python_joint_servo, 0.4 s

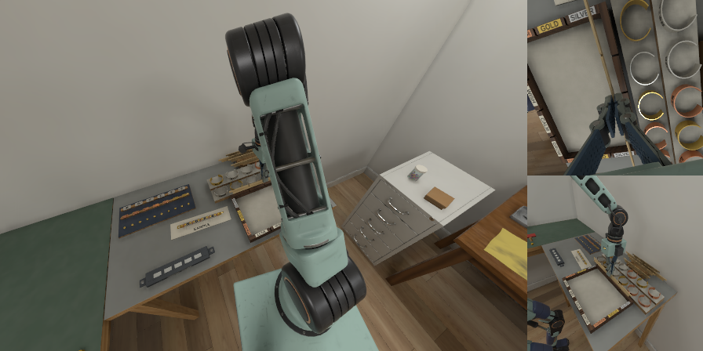R joints -13 35 -20 105 15 49 64, 485 -24 90, -10 0 -99, 98 20 -10, 2. Torso joints 399. Camera -5 114 683, 64 -17 -75, -26 -96 0
arm.servo_j([-0.225, 0.603, -0.353, 1.837, 0.257, 0.849, 1.111])
arm.gripper.move(0.002)
torso.move(0.399)

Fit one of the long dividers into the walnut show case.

arm.servo_j([-0.215, 0.569, -0.354, 2.000, 0.254, 0.768, 1.075])
arm.gripper.move(0.000)
